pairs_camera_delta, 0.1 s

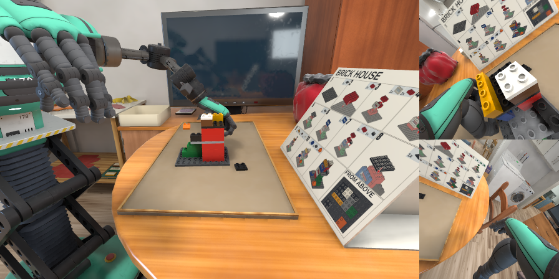R -180 -44 275, 3 94 35, 90 13 -41, 96, tips 15 -12 123, 21 106 124, 4 107 126, -13 107 122, -28 104 102. L 28 -7 693, 3 94 35, -100 2 2, 20, tips 17 -23 107, 17 -71 108, 7 -44 74, -10 -40 65, -22 -40 58. Base. Camera 287, -3 -94 -34

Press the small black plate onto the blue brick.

R: position x=+0 y=+0 z=+0 thumb thumb_x=+0 thumb_y=+0 thumb_z=+0 middle middle_x=+0 middle_y=+0 middle_z=+0 ring ring_x=+0 ring_y=+0 ring_z=+0 | L: position x=+0 y=-46 z=-18 rotation rx=+0.3 ry=+1.3 rz=+0.5 grip=+1 thumb thumb_x=+0 thumb_y=-1 thumb_z=+0 index index_x=+0 index_y=+0 index_z=+0 middle middle_x=+0 middle_y=+0 middle_z=+0 ring ring_x=+0 ring_y=+0 ring_z=+0 little little_x=+0 little_y=+0 little_z=+0
